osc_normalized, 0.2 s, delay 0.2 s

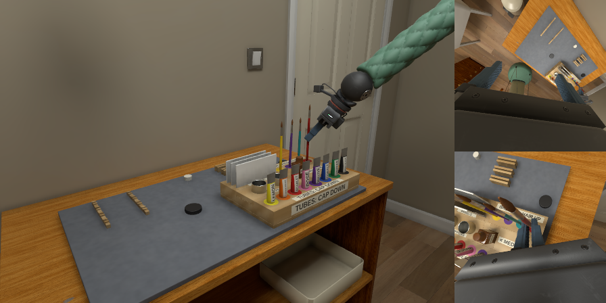R 514 -651 144, 61 2 -79, 5 -100 1, 7. L 841 -36 624, 0 0 -100, 0 -100 0, 110. Camera 327 302 403, 44 -84 -31, -89 -45 -3

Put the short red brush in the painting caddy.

[0.000, 0.002, -0.075, 0.000, 0.000, 0.000, 0.92, 0.000, 0.001, 0.000, 0.000, 0.000, 0.000, -1.00]
